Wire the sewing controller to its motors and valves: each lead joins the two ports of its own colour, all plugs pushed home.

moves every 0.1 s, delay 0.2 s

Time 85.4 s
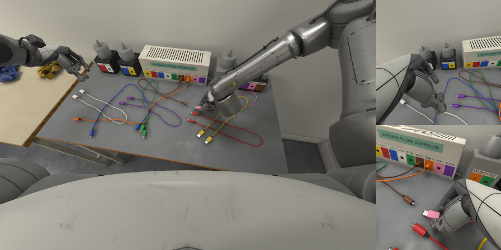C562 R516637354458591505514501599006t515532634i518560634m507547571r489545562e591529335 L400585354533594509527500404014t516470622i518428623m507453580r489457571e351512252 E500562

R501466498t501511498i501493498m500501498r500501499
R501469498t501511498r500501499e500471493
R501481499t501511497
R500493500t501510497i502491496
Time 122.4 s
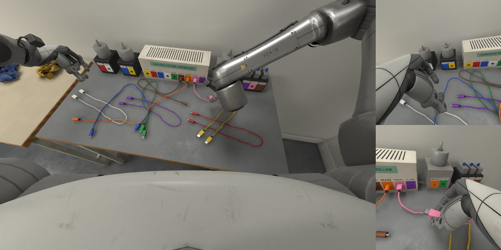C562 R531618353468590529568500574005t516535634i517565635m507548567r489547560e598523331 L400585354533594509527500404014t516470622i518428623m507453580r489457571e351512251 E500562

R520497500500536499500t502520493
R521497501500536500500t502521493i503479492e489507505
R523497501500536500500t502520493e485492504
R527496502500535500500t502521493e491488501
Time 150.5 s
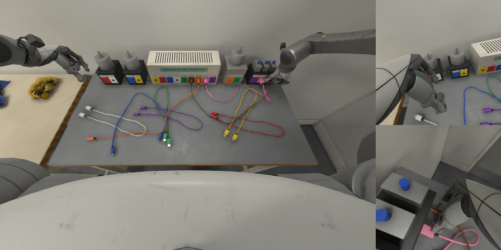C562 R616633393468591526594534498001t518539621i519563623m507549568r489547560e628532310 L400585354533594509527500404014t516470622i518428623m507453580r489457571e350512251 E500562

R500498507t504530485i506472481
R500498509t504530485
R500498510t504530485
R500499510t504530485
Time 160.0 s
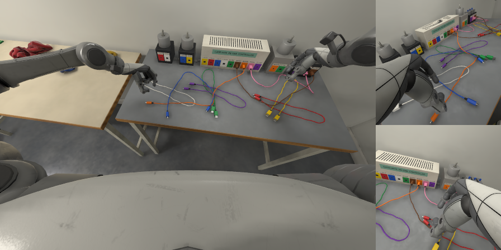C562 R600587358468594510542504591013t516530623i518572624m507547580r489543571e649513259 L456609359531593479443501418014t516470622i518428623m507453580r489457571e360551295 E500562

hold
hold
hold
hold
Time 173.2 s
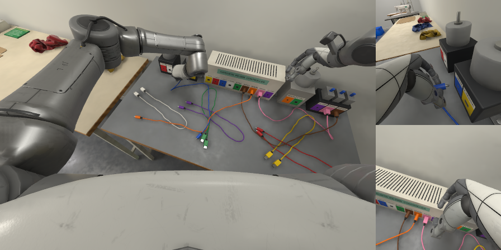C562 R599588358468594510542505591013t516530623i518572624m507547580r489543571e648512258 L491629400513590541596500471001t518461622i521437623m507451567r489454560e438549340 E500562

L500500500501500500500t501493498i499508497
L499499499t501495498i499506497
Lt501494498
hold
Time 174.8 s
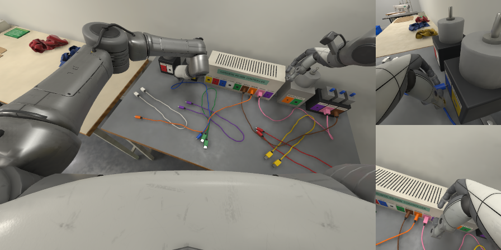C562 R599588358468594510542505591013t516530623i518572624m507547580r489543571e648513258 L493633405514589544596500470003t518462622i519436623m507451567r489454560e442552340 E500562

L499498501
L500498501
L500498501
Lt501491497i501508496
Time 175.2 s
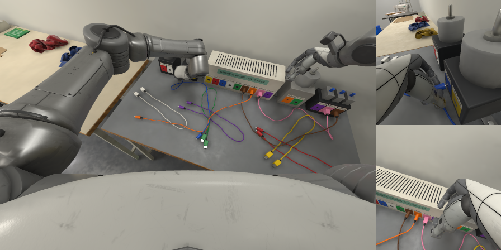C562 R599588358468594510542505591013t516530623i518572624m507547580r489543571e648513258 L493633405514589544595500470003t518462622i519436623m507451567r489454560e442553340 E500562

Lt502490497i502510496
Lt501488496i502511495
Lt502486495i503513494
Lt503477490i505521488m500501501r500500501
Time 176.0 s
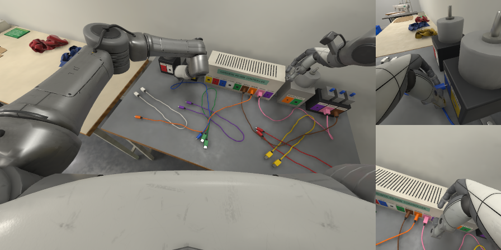C562 R599588358468594510542505591013t516530623i518572624m507547580r489543571e648513258 L493633405514589544596500470000t518461622i519437622m507452568r489454561e442553340 E500562

L502498506t504470485i506528481m500500499
L502499508t504470485
L502499508t504470485
L501500508t504470485
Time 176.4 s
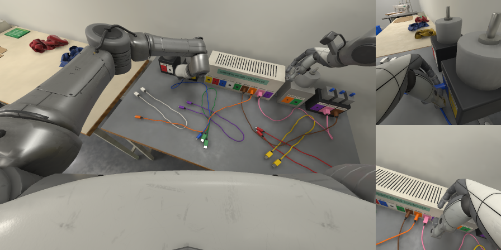C562 R599588358468594510542505591013t516530623i518572624m507547580r489543571e648513258 L494633407514589544596500470000t518461621i519437622m507451568r489454560e444553340 E500562

L501502508t503470485i506528482
L500503507t503470485
L499504507t503470486
L499503505t503470486
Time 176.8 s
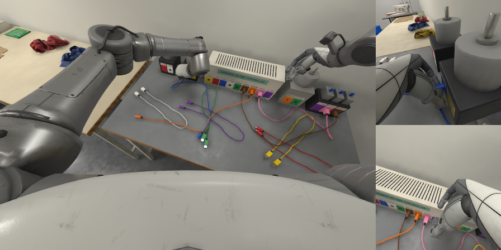C562 R599588359468594510542504591013t516530623i518572624m507547580r489543571e648513260 L495633409514589544596500471000t518461621i519437622m507451567r489454560e445554341 E500562

L498501501t503470486i506527482
L499500499t503470486
L499499499t503469485
L499499499t503470485
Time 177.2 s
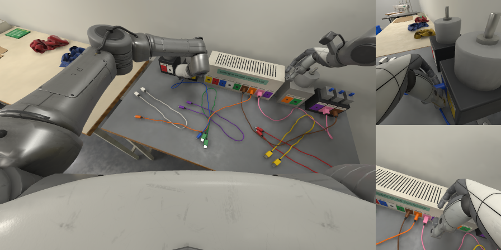C562 R599588359468594510542505591013t516530623i518572624m507547580r489543571e648513260 L494633408514589544596500470000t518461621i519438622m507451567r489454560e444553341 E500562

Lt503469485
Lt504469485
Lt504469485
Lt503472487i505525484
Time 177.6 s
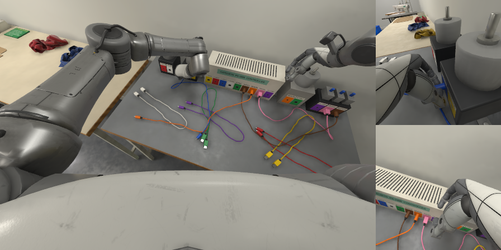C562 R599588358468594510542505591013t516530623i518572624m507547580r489543571e648512258 L494633407514589544596500470000t518461621i519438622m507451567r489454560e443553340 E500562

Lt501487495i502513494
Lt500501500i500501500
Li500500499
Li500499500
Lt500500499
Lt500501500i500499500
Lt499505500i499495500m500501502r500501502
Lt499506501i499493500m500501506r500501505
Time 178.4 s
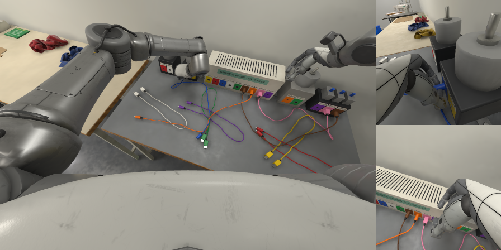C562 R599588358468594510542505591013t516530623i518572624m507547580r489543571e648512258 L494633407514589544596500470004t517464621i519435623m507451567r489454560e443553340 E500562

Lt499506501i499494501m500501509r500502508
Lt500503501m500501508r500502507
Li500500501m499500506r500501505
Lm499500504r500501504
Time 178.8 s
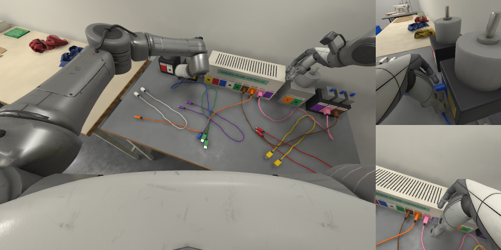C562 R599588358468594510542505591013t516530623i518572624m507547580r489543571e648513258 L494633407514589544596500470013t516470622i518429623m507453575r489456566e443553340 E500562

hold
hold
L499497497
L498496495
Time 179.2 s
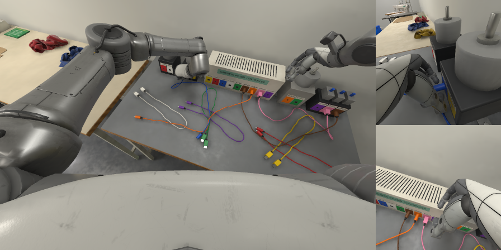C562 R599588358468594510542505591013t516530623i518572624m507547580r489543571e648513258 L494633407514589544596500470013t516470622i518429624m506453579r489457571e443553340 E500562

L496492491
L495488487
L493484482
L492481479
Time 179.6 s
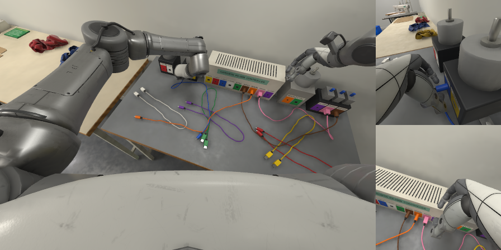C562 R599588358468594510542505591013t516530623i518572624m507547580r489543571e648513258 L493631405514589544595500470013t516470622i518429624m506453580r489457571e442552340 E500562

L493481479500500500500
L494484483
L496490489
hold
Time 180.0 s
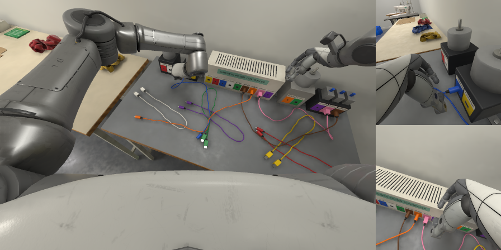C562 R599588358468594510542505591013t516530623i518572624m507547580r489543571e648513258 L491624397514588544595500470013t516470622i518429624m506453580r489457571e436546340 E500562

hold
hold
L489490491
L478480482
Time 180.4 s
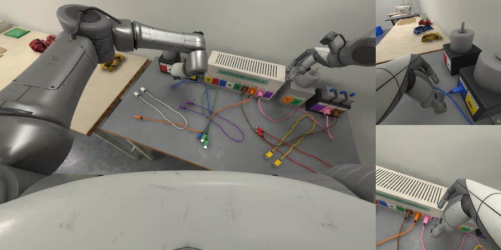C562 R599588358468594510542505591013t516530623i518572624m507547580r489543571e648513258 L490622395514589544595500470013t516470622i518429624m506453580r489457571e434544340 E500562

L467473476500502500500
L459472474500504500500
L452472474499508500500
R497500498 L448473474498512501500
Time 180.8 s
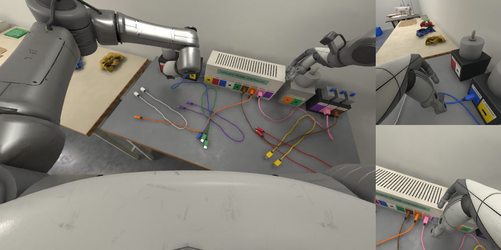C562 R599588358468594510542505591013t516530623i518572624m507547580r489543571e648513258 L481614388515589544595500468013t516470622i518429624m506453580r489457571e425538339 E500562

R485504491 L446475474497515501500
R471508484500499500500 L444476475497517501500
R457513482501492500500 L443478476497518502500
R449517483501485501500 L443479477498519502500
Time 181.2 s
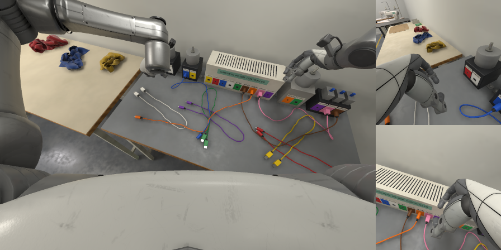C562 R595589356468594510542505591013t516530623i518572624m507547580r489543571e648512258 L460604377522590539588500452013t516470622i518429624m506453580r489457571e400526330 E500562

R445521486501480501500 L443481479498520502500
R443522490501478502500e489499542 L444482480498521502500
R442522493502476502500 L445483480498521502500
R443522494502475502500 L446483480498521502500
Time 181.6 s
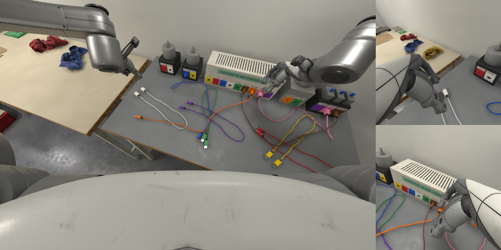C562 R575597349465594504521504598013t516530623i518572624m507547580r489543571e646513267 L438596368528591529571501429013t516470622i518429624m506453580r489457571e372517307 E500562

R444524495501475503500 L449484482498520502500
R445525497501475503500 L454486484498518502500
R449525499501477503500e472510553 L460488487499516501500
R454524499501479502500 L466489489499514501500
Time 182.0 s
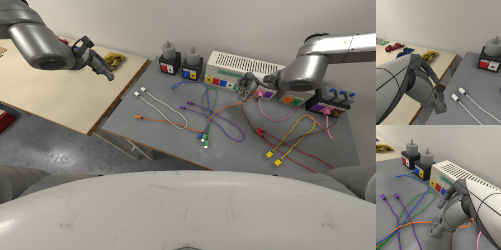C562 R551607347463593492485502599013t516530623i518572624m507547580r489543571e640514287 L417589360532593518547500412013t516470622i518429624m506453580r489457571e354513275 E500562

R460523499501483502500 L473491490499512501500
R467522499501487502500 L480492492500509501500
R476518499500493502500 L489495495500505501500
R483515498500497501500 L497497497500502500500
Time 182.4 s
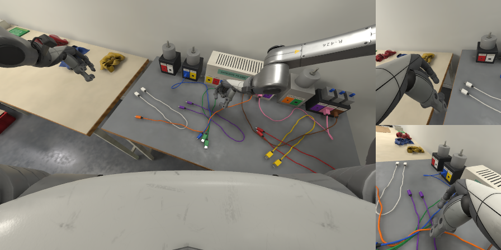C562 R532618345464592482458501591013t516530623i518572624m507547580r489543571e629519307 L403586355533594510529500404013t516470622i518429624m506453580r489457571e350514255 E500562

R491509498
hold
hold
hold
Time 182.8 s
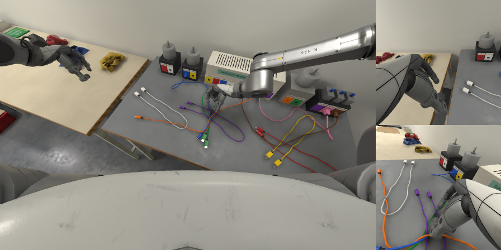C562 R526623345464591480454501589013t516530623i518572624m507547580r489543571e624526314 L401585354533594509527500404013t516470622i518429624m506453580r489457571e350514252 E500562

hold
hold
L502499499
R502500499 L503499500
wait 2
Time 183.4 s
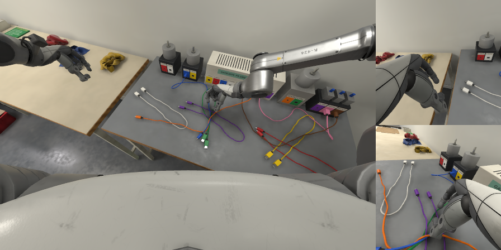C562 R526623345464591481454500589013t516530623i518572624m507547580r489543571e624527314 L401585354533594509527500404013t516470622i518429624m506453580r489457571e350514252 E500562

hold
B498498503
B491491513
B481481529
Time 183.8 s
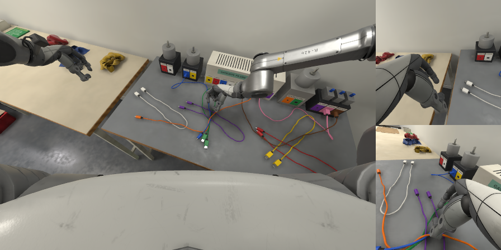C562 R526623345464591481454500589013t516530623i518572624m507547580r489543571e624527314 L402585355533594509527500404013t516470622i518429624m506453580r489457571e350514253 E500562

B471470544
B464462555
B460456562
B459455564
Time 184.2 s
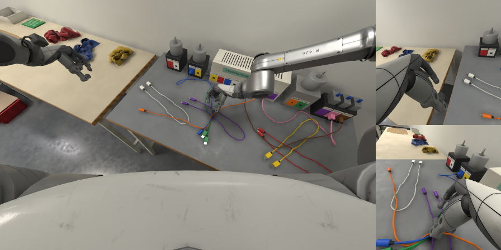C562 R527623344464591481454501589013t516530623i518572624m507547580r489543571e626527311 L402585354533594509527500404013t516470622i518429624m506453580r489457571e349514256 E500562

B460457562
B465462554
B472470543
B481480529
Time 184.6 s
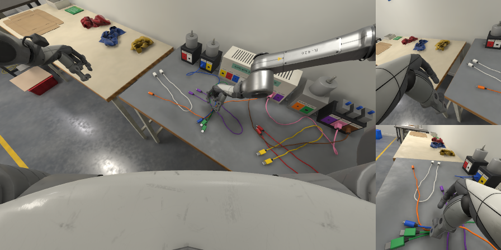C562 R526623345464591481454500589013t516530623i518572624m507547580r489543571e624527314 L402585355533594509527500404013t516470622i518429624m506453580r489457571e348514258 E500562

B492492513
L498501501
hold
hold
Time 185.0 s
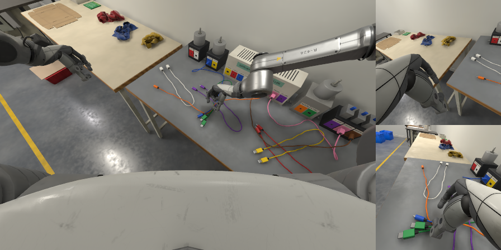C562 R526623346464591481454500589013t516530623i518572624m507547580r489543571e623527315 L402584356533594510527500404013t516470622i518429624m506453580r489457571e349514254 E500562

hold
hold
hold
hold
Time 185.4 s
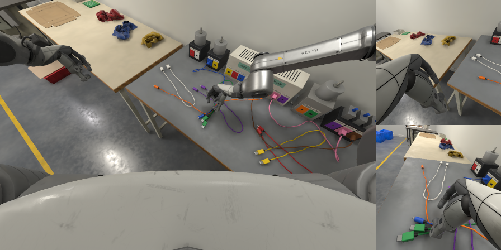C562 R526623345464591481454500589013t516530623i518572624m507547580r489543571e624527314 L402585354533594509527500404013t516470622i518429624m506453580r489457571e350514252 E500562

hold
hold
hold
R484504490500499500500t500502499i500498499
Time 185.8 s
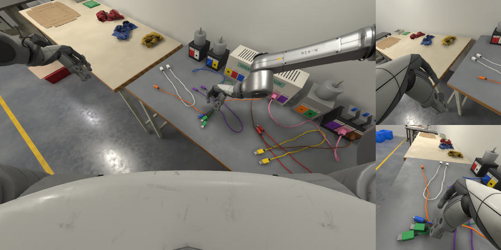C562 R526623345464591481454500589013t516530623i518572624m507547580r489543571e624527314 L402585355533594509527500404013t516470622i518429624m506453580r489457571e350514252 E500562

R468510483500498500500t501506498i501495498m500500499r500500499
R461518480500498500500t500502499i500499499m499500500r499500500
R464523482501498500500t500505499i500495499m500500498r500500499
R473527485t499498501i499501501m500500501r500500501
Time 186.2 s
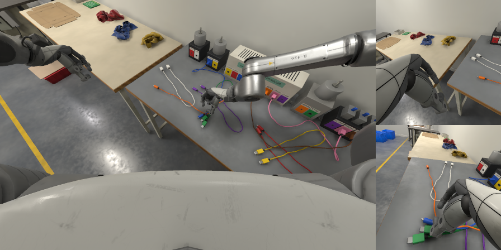C562 R518626341464591480452501588009t517533621i518569623m507547580r489543571e622533317 L402585355533594509527500404013t516470622i518429624m506453580r489457571e350514252 E500562

R483527490
R492523494
R497517497
R504510500
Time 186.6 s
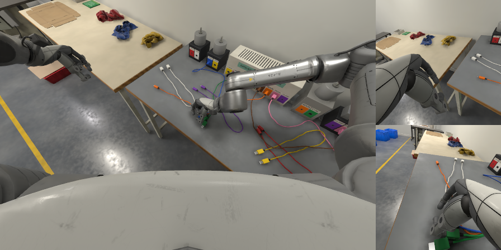C562 R507637336465591480451500587009t517532622i518569623m507547580r489543572e616550322 L402585354533594509527500404013t516470622i518429624m506453580r489457571e350514252 E500562

R509504503
R512500505
R512500505
R512500505
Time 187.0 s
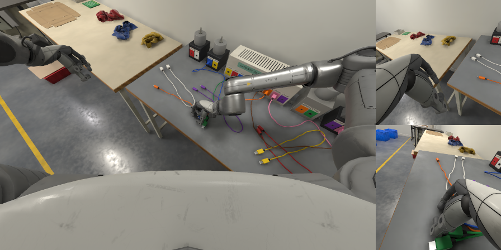C562 R509641337465591480451500587010t517532622i518570623m507547581r489543572e616554322 L402585355533594509527500404013t516470622i518429624m506453580r489457571e350514252 E500562

R512500505500499500500
R513500505
R512501505500500500500i500501501e503488500
R508502503
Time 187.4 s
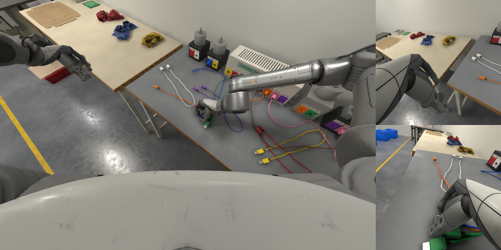C562 R513641339465591480450500587010t517532622i518570623m507547581r489543572e618551320 L402585355533594509527500404013t516470622i518429624m506453580r489457571e350514253 E500562

R504503501t500499501
R502504500t500498501
hold
hold
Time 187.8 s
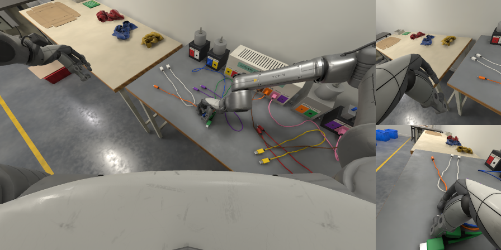C562 R515641340465591480450500587009t517532622i518569623m507547581r489543572e619548320 L402584355533594509527500404013t516470622i518429624m506453580r489457571e350514253 E500562

Rt500502501i500497501
Rt501504501i500496501
hold
Rt501504500i500495500
Rt501504500i500495500
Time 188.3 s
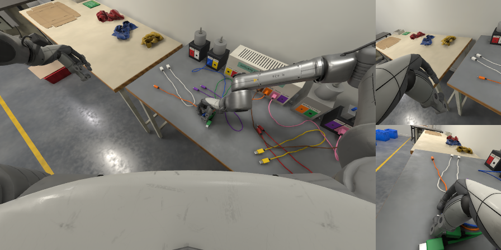C562 R515640341465591480450500587007t517534622i519566623m507547581r489543572e619548320 L402584355533594509527500404013t516470622i518429624m506453580r489457571e350514253 E500562

hold
Rt500504501i500496501
Ri500497501
Rt500503501i500497501
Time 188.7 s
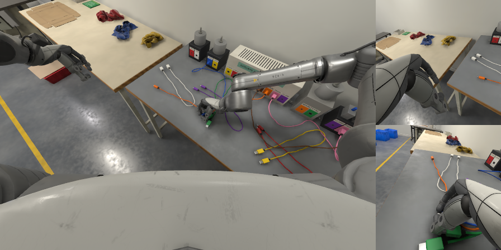C562 R515641341465591480450500587001t518537621i519561623m507547581r489543572e619548320 L402584355533594509527500404013t516470622i518429624m506453580r489457571e350514253 E500562

Rt500504501i500496501
Ri500499501
Rt500501499i500499499
Rt500507497i501493496m500500497r500500497
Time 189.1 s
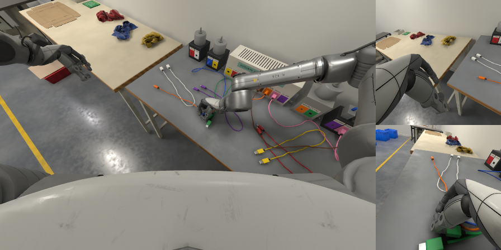C562 R515641341465591480450500587000t518540622i519558624m507547581r489543572e619548320 L402584355533594509527500404013t516470622i518429624m506453580r489457571e350514253 E500562

Rt501512495i503488493
Rt501514495i503487493m500500496r500500497
Rt501514496m500500496r500500497
Rt500512496i500490495r500500497
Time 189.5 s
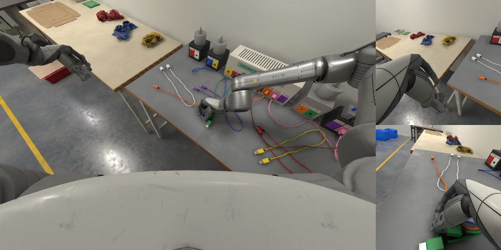C562 R516641340465591480450500587000t519543620i522554621m507547578r489543569e619548320 L402584355533594509527500404013t516470622i518429624m506453580r489457571e350514253 E500562

Rt501511497m500500497r500500497
R501497499t501511496m500500497r500500497
R501492499t501512496i501489494m500500497r500501497
R501483499t501512495i500488493m500500497r500501497
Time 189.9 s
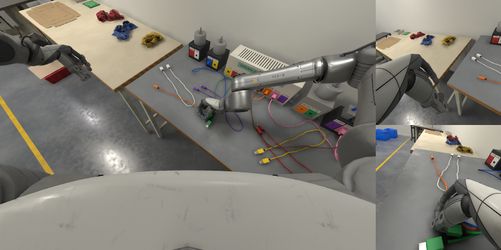C562 R516641340465591480450500587000t519544620i522554622m507547574r489543566e619548320 L402584355533594509527500404013t516470622i518429624m506453580r489457571e350514253 E500562

R501474499t501513495m500500497r500501497
R500469499t501513495m500500497r500501498
R500470498t501513495m500501498r500501498
R500481499t501513495i501487493m500501498r500502499
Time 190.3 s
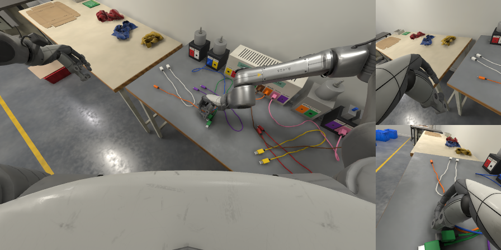C562 R516633340465591480451500587000t519544621i521554622m507547570r489545562e619543320 L402584354533594509527500404013t516470622i518429624m506453580r489457571e350514252 E500562

Rt502508497i501491495m500501498r500501498
R501499499t501502499i500497498m500501497r500501497
Rt500499500i498500500m500501499r500501499
Rm500500503r500500502
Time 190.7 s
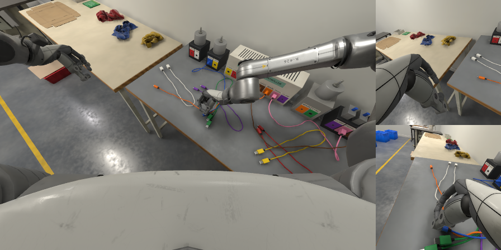C562 R516627340465591480450500587000t519544621i524554623m507548567r489546560e620536319 L402584355533594509527500404013t516470622i518429624m506453580r489457571e350514252 E500562

Rm500499505r500499505
Ri500499499m500499505r500498505
Rm500499503
Rm500500502r500499502
